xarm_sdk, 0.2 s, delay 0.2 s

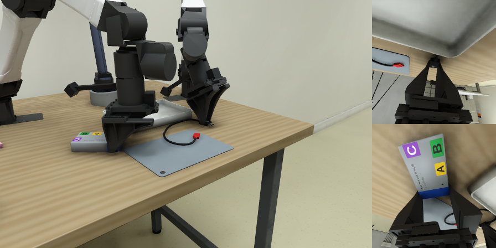R 376 -75 13, 1 1 -100, -86 51 0, 60. L 346 180 14, 45 16 -88, -33 95 1, 19. Camera 949 -218 263, -82 46 -34, 49 87 1
right.set_servo_cartesian([375.6, -74.7, 13.0, -179.9, 0.8, -120.4])
right.set_gripper_position(678)
left.set_servo_cartesian([346.0, 179.8, 13.7, 179.6, 28.2, -161.1])
left.set_gripper_position(213)

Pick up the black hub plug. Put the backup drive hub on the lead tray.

right.set_servo_cartesian([379.2, -81.9, 19.9, -180.1, 1.0, -135.8])
right.set_gripper_position(562)
left.set_servo_cartesian([345.9, 180.0, 13.7, 179.6, 28.2, -161.1])
left.set_gripper_position(100)
